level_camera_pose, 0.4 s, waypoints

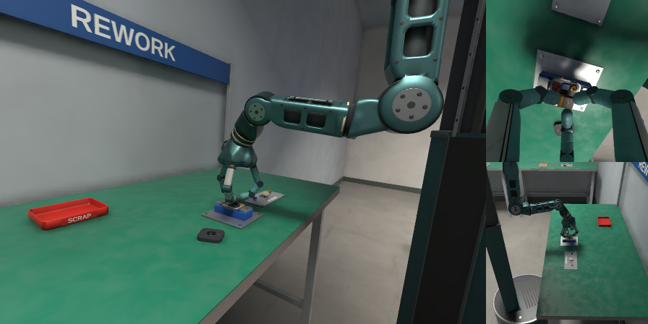R -8 190 577, 0 100 0, 67 0 -74, 23, tips 0 -20 136, 17 10 136, -18 10 137. Base. Camera 1036, 1 15 99, 100 -7 0
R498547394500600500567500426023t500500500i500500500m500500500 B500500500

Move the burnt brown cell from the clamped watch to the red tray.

R467531389495600501573504432008t500501499i498499498m504498498
